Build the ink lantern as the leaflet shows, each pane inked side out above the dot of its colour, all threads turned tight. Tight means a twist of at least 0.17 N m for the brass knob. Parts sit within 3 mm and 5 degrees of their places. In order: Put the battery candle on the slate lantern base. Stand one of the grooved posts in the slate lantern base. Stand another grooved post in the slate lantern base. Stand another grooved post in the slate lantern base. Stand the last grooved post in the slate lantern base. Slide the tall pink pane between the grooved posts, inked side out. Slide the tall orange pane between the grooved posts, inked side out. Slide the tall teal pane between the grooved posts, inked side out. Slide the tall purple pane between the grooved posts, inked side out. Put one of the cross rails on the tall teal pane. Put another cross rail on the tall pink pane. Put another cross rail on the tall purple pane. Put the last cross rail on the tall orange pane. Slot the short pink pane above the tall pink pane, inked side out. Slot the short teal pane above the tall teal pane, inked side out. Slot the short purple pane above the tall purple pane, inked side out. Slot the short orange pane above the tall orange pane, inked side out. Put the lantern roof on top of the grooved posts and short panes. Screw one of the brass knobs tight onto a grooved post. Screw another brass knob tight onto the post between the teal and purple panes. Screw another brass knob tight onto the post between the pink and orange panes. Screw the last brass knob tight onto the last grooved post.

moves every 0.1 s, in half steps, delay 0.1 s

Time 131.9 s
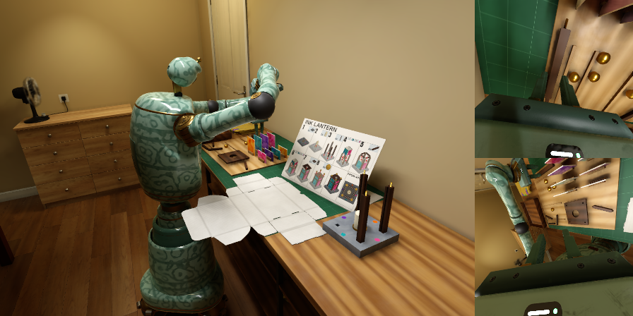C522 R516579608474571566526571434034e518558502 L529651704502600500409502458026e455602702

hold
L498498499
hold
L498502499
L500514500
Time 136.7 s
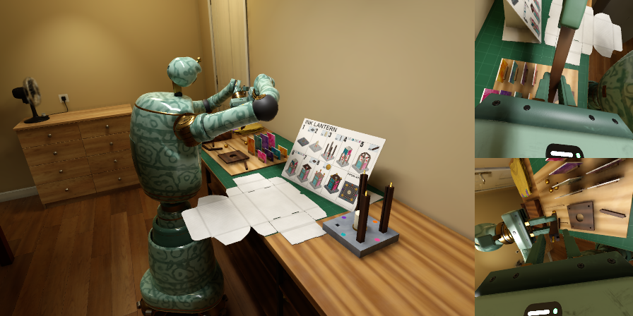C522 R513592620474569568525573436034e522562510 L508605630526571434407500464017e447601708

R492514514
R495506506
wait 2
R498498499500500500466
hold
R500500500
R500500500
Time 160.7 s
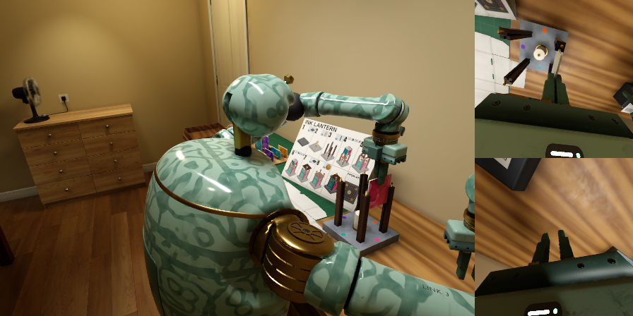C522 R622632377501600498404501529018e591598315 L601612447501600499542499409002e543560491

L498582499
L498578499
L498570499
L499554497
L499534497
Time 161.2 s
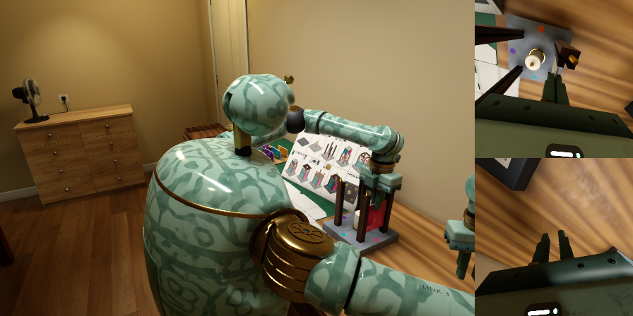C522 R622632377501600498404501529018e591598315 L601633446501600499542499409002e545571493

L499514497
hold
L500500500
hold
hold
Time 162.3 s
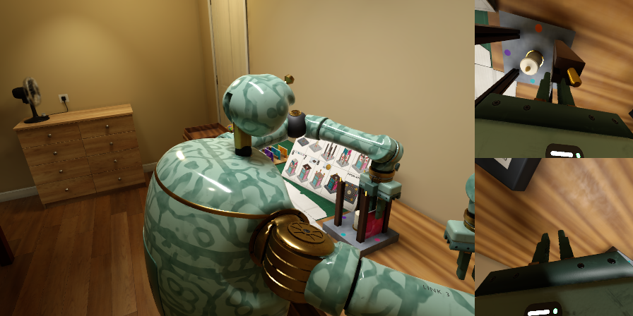C522 R622632377501600498404501529018e591598315 L601636446501600499543499409015e545573493

L500454500
L501428498500504500500
L503414499500512500500
L507422499500526500500
L512440497500546500500
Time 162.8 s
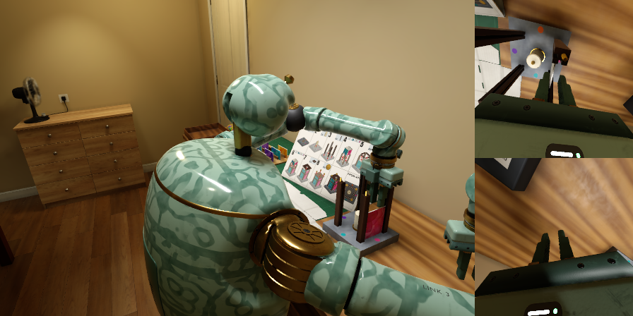C522 R622632377501600498404501529018e591597315 L602619446501600499533499406018e544564491

L515458496500562500500
L518470495500572500500
L519476496500576500500
L521476496500580500500
L521478496500580500500
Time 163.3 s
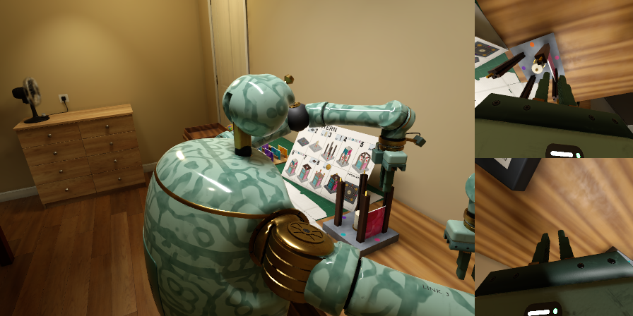C522 R622632377501600498404501529018e591598315 L606611445501600499476499403018e547566486

L521478496501580498500
L519476496499578497500
L519476496501578498500
L519476496501576498500
L519478496500572500500
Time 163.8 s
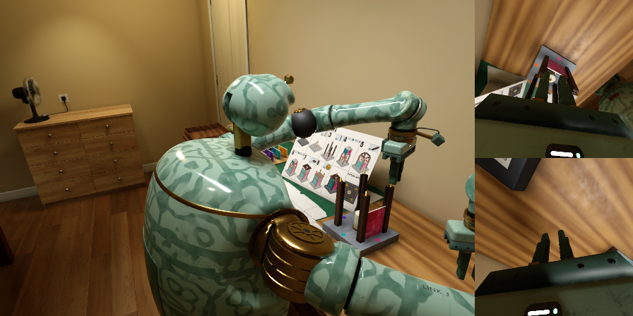C522 R622632377501600498404501529018e591598315 L612605444501600499417500444018e550569477

L516482498500562500500
L510488498501544498500
L505492498501526498500
hold
hold
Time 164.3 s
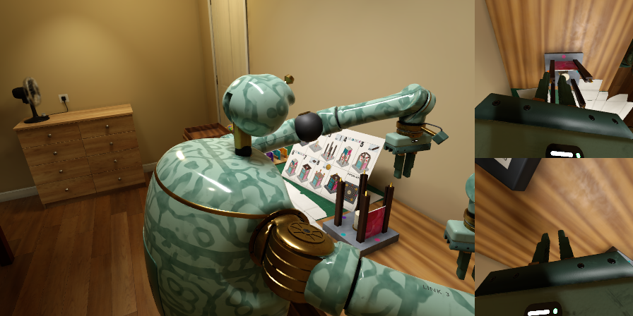C522 R622632377501600498404501529018e591598315 L615602444500600499401500483018e551569471

hold
hold
B497501500
B489505502
B477510504
B464515505
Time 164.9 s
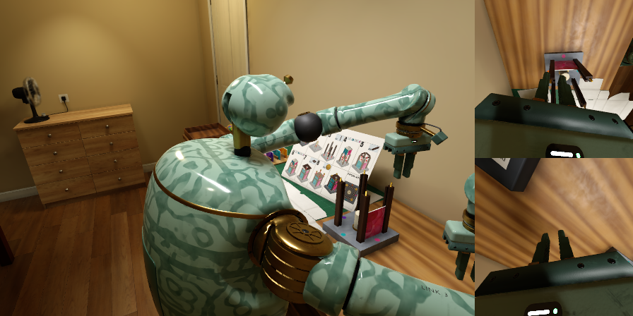C522 R619632377500600498404501529018e586598316 L612602444500600499402500483018e546569472

B454519506
B448521508
B444522509
B444522508
B448521507
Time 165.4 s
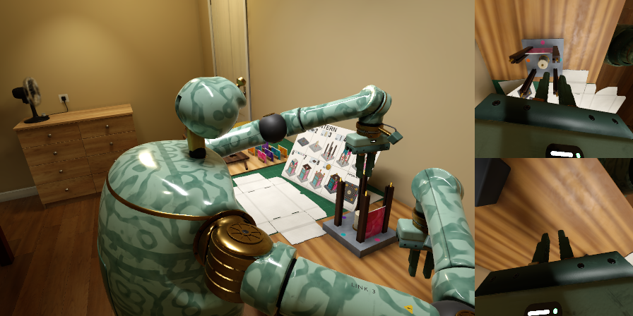C522 R591632382501600498404501526018e559598319 L582602448501600499402500480018e514569474

B456518506
B466514505
B479509503
B491505502
B499506501
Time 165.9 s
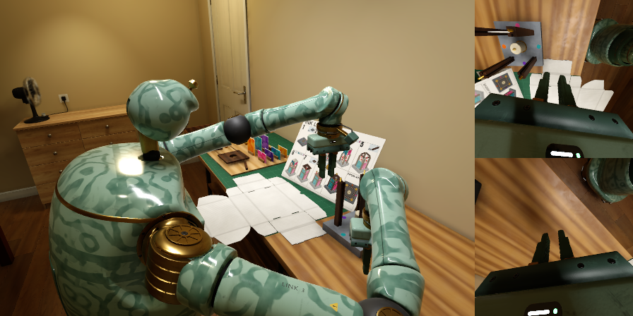C522 R571632384501600498403501525018e543598321 L560601450501600499402501478018e496569475

B501511502
B502519503
B502527504
B502534505
B502541507
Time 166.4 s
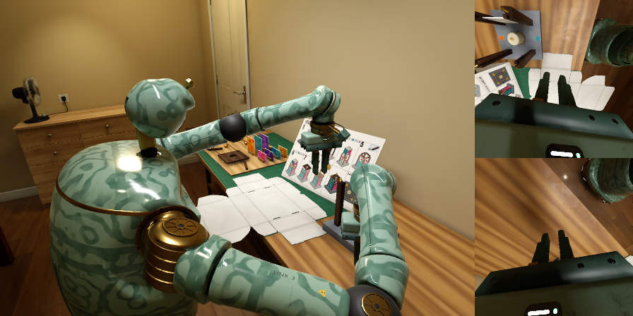C522 R568632394501600499403501524018e540598333 L557601461501600499403500477018e491569487

B502547507
B502554508
B503559509
B503562510
B503566510
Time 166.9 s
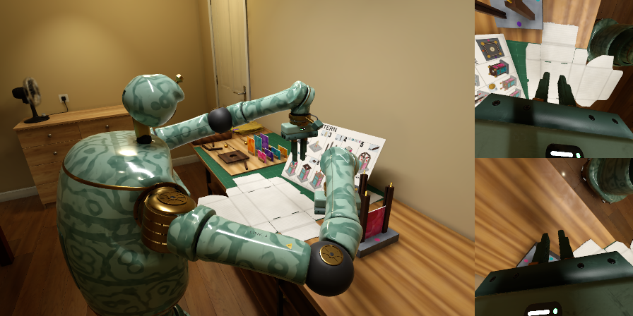C522 R557632424501600498402501521018e531598364 L545601491501600499403500474018e477569516

B503570511
B503571511
B503573511
B503573512
B502573512
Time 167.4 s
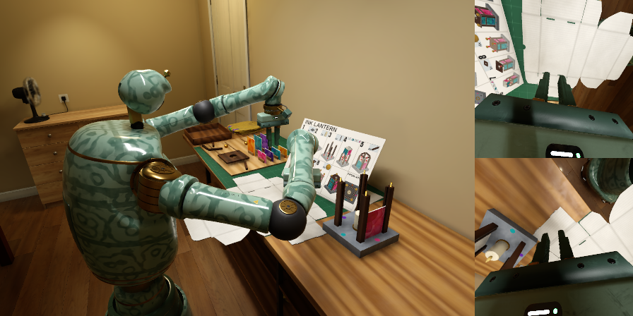C522 R540632469501600498401501516018e518598404 L524602534501600499405500470018e458569553

B502572511
B503569510
B503566510
B503562510
B502558509
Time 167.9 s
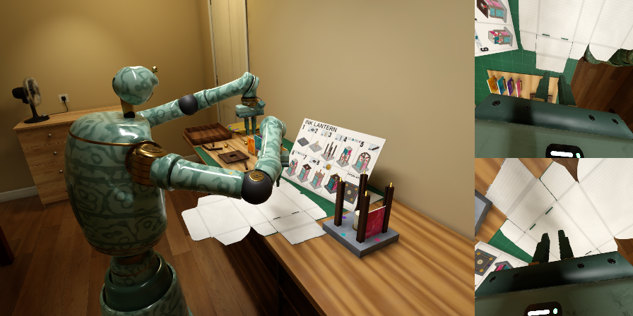C522 R525632503501600498401501513018e503598441 L507602568501600499406500466018e437569588

B502552508
B502547507
B502541506
B502534506
B501526505
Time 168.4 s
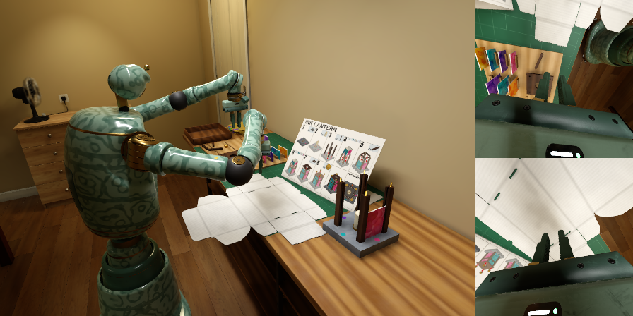C522 R511632532501600498400501510018e493598465 L491602596501600499407500464018e424569610

B501519503
B500512501
hold
B501501501
B503500501
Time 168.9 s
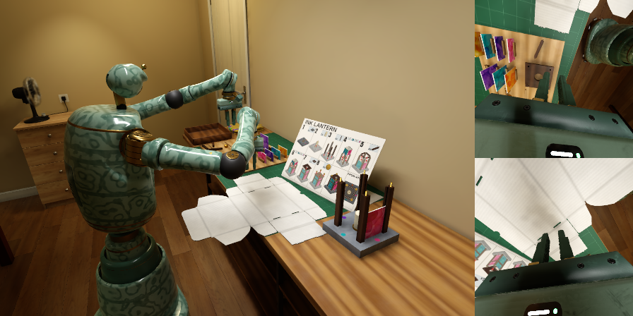C522 R508632537501600499400501509018e491597471 L488601601501600499407500463018e420569616

B505501501
B507502501
B509502501
B510502501
B512503502
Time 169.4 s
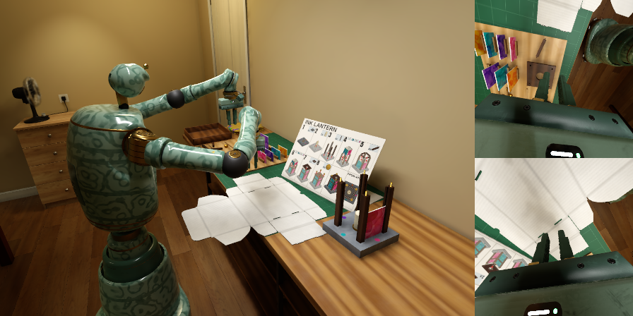C522 R511632540501600499400501509018e494598474 L490602604501600499407500463018e423569619

B513504502
B515504502
B516504502
B517505503
B519506503
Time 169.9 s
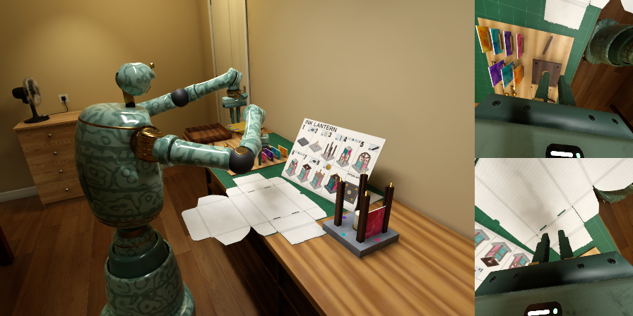C522 R516632547501600499400501508018e500598481 L495602611501600499407500462018e427569626

B520506503
B521506503
B522506503
B522506504
R500498500 B522506504
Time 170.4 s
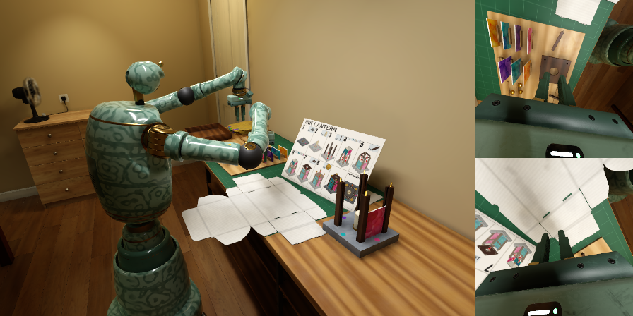C522 R524632559501600499400501507018e508598492 L502602623501600499408500461018e434569635

B523507504
B523507503
B523506503
B523506504
B523507504
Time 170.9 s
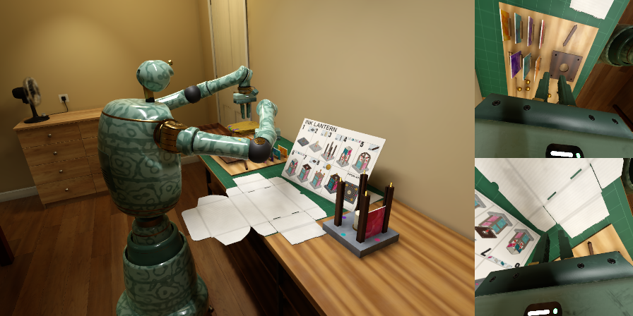C522 R531632569501600499400501505018e517597503 L508602633501600499408500460018e441569646

B522507503
B521506503
B521506503
B520505503
B519505503
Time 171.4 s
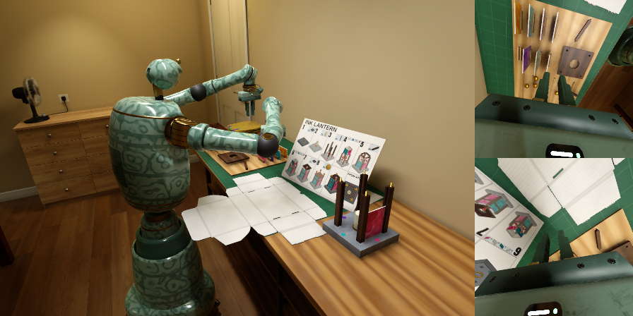C522 R538632581501600499400501504018e525597514 L515602644501600499409500459018e447569656

B517505503
B516505503
B515504503
B514504502
B512504502
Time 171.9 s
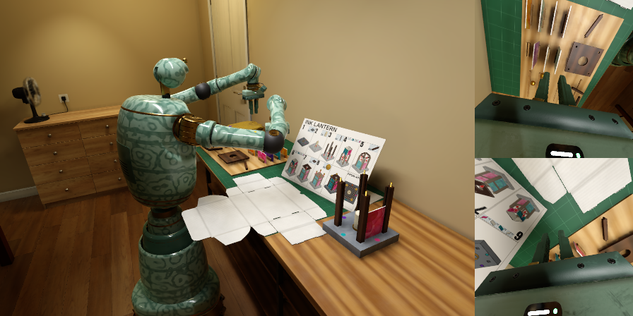C522 R544632590501600499400501503018e530597522 L520602653501600499409500458018e451569663

B510503502
B509502501
B507502501
B505502501
B503501500
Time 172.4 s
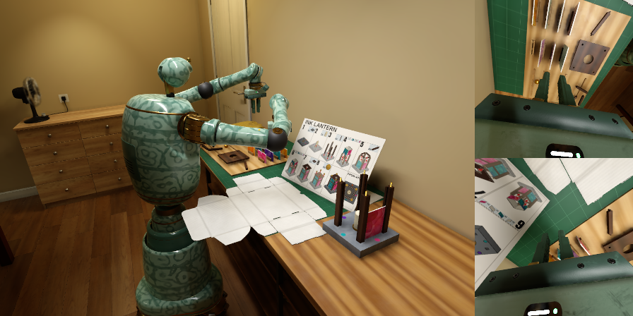C522 R547632594501600499400501503018e533597527 L522602657501600499410500457018e453569667

hold
hold
hold
hold
L498532499
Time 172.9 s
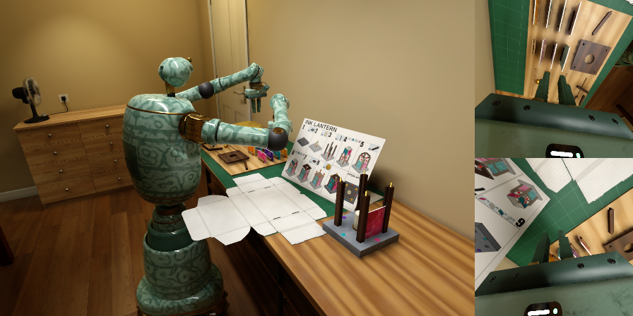C522 R547632594501600499400501503018e534597527 L522602657501600499410500457018e454569667

L498566499
L500588500
L499592502500502500500
L498586499
L498574499
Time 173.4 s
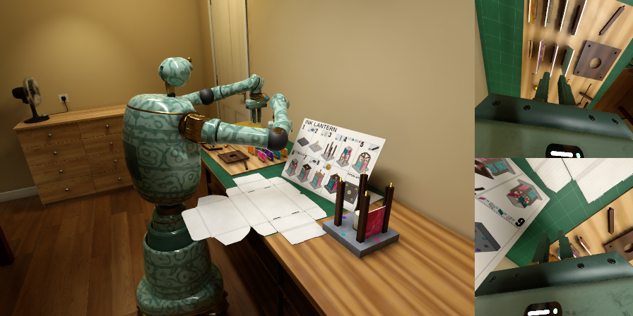C522 R547632594501600499400501503018e534597527 L523621657501600499409500458018e453583672

L498552499
L498534499
L500516500
hold
hold
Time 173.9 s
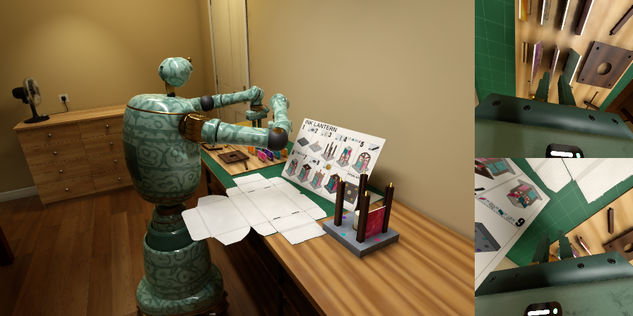C522 R547632594501600499400501503018e534597527 L523632657501600499409500458018e452589673

hold
L498514499
L499530502501500498500
L499538502
L500534500
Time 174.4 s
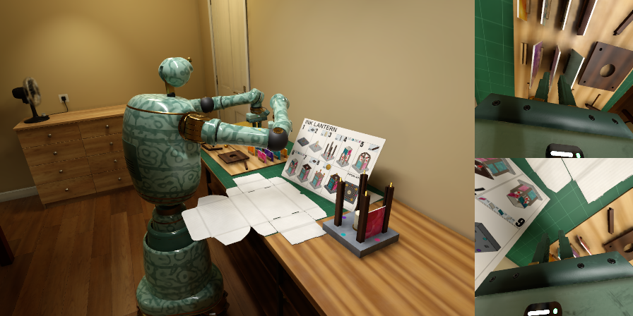C522 R547632594501600499400501503018e534597527 L523637658501600500409501458018e452592673

L498526499
L498516499
L500508500
hold
hold
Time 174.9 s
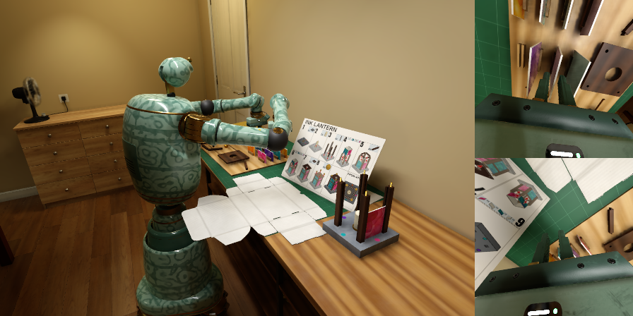C522 R547632594501600499400501503018e533597527 L523641658502600500409501458018e452595673

L498498499498500499482
hold
L498500499500500500500
hold
hold
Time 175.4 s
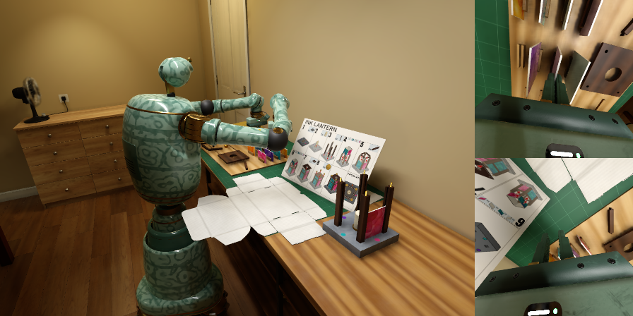C522 R547632594501600499400501503018e533597527 L523641658502600499409501458002e452595673

hold
L500468500
R495498506500498500500 L497436501
R477498536500492500500 L490414507
R455498572500484500500 L478412514
R441498598500478500500 L458420531498500499500
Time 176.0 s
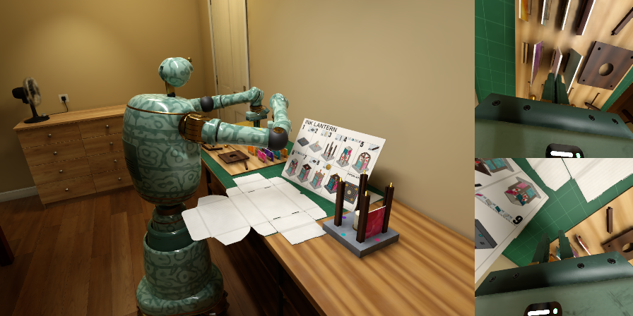C522 R544632599501600499400501499018e534597534 L522628658502600499409502458002e451586676

R436498605500476500500 L438432545
R435498607500476500500 L421444555496500500500
R434498609503476499500 L412452559
R434498609503476499500 L411454563496498500500
R435498607502476501500 L411454561
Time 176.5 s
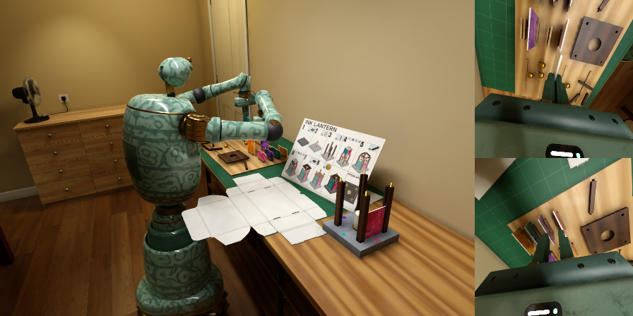C522 R527632628501600498403501477018e530597562 L504612671504600497409502458002e433578695

R438498604502476501500e451510601 L410454561496500500500
R443498593503478499500e445512594 L411454561495500502500
R458498571503484499500e454506569 L411452561
R473498547503490499500 L412454559497500501500
R487500520 L417456555496500498500
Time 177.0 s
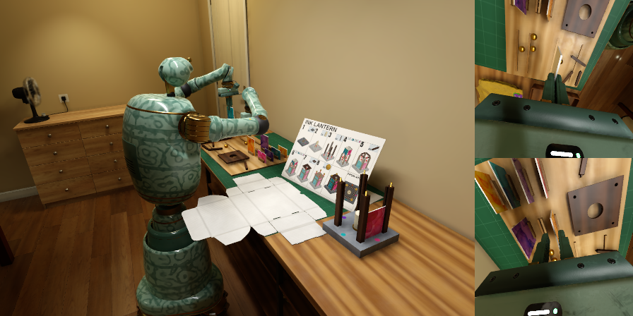C522 R514631651501600499409500460018e518598584 L480600688504600494410502457002e410571706

R495500506 L424460552e417466515
L444470538497500501500e438464507
R501498498 L463480525
L482490512
hold
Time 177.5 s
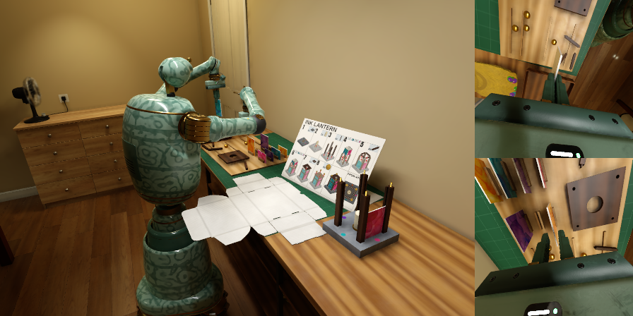C522 R513631653501600499409501459018e518598584 L465592698505600492410501457002e396565709

hold
hold
R498516499500498500500
R499532497502496501500
R499540497
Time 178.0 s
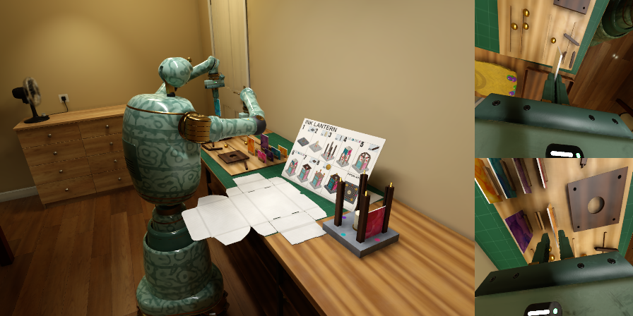C522 R512635653501600500410501457018e517601584 L465592699505600492410501457002e396565709

R501536498
R500526500
R498518499
R498508499
hold
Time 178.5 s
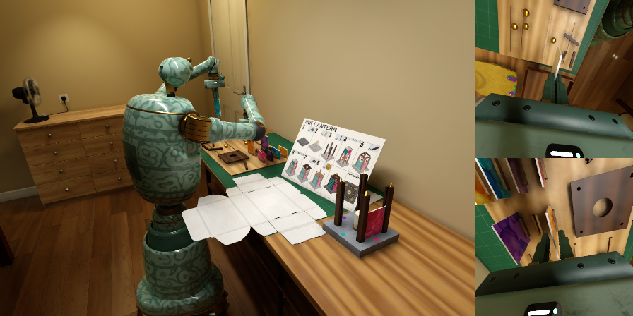C522 R513641653501600500410501457018e516606583 L465592698505600492410501457002e396565709

hold
R500498500500500500482
hold
R498500499
hold
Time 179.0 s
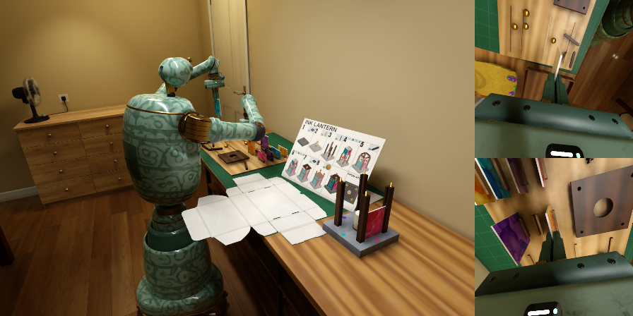C522 R513641653501600500410501457002e516606583 L465592698505600492410501457002e396565709

hold
hold
R501468498500502500500
R503438497500510500500
R508424497500528500500
R511428494502546501500 L498498499
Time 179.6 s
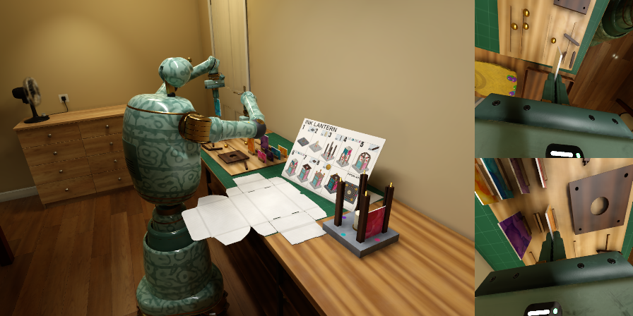C522 R513633653501600500407501462002e518598583 L465592699505600492410501457002e396565709

R517438492501564503500
R520446489501578503500
R523450488501584503500
R522452490501584503500
R522452490501584503500
